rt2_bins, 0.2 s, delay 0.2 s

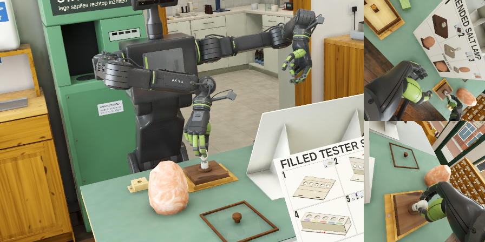R 474 3 98, 0 1 -100, 75 -66 0, 18, tips 15 31 124, 24 64 125, 6 64 125, -10 43 56, -22 41 51. L 429 364 296, 22 -87 -45, -24 -49 84, 40, tips 15 -19 124, 23 -74 125, 7 -74 125, -10 -40 66, -21 -39 60. Base. Camera 1752 -447 676, -91 27 -32, 32 94 -10

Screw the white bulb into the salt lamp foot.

0 128 128 128 127 129 89 184 128 125 128 128 132 128 128 131 128 128 128 128 128 128 128 128 128 128 128 128 128 148 128 128 128 128 128 128 128 128 128 128 128 128 128 128 128 128 128 128
